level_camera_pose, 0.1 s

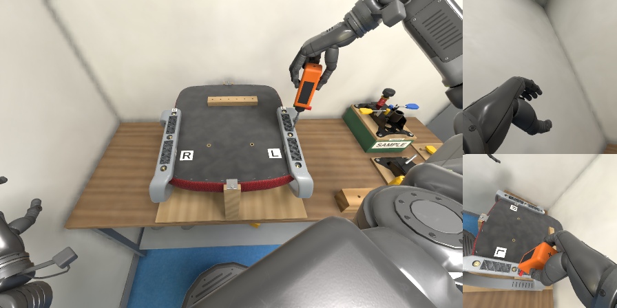R 206 252 458, 0 100 -4, -95 2 32, 36, tips 17 20 124, 23 72 125, 6 71 125, -10 43 56, -22 41 51. L -465 358 184, -40 29 87, 35 93 -15, 60, tips 15 -9 124, 21 -84 125, 4 -84 125, -13 -85 121, -28 -87 109. Base. Head -29 50. Camera 710, 0 77 64, 100 0 0
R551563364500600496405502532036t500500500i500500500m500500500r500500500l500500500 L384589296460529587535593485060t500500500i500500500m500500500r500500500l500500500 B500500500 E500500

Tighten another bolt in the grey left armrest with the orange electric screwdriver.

R551563364500600496405502532021t500532490i499483496m500486495 Lt501499500m500499499
